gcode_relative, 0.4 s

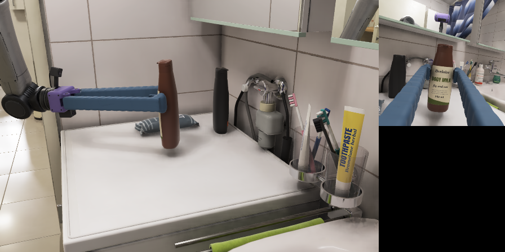R 557 -539 159, -51 -86 6, -86 51 0, 76. Camera -309 -314 404, 89 -31 -34, -33 -94 -1

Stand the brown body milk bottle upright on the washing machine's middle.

G91 G1 X-0.3 Y0.5 Z-8.3 A0.0 B0.0 C0.0 S66.7
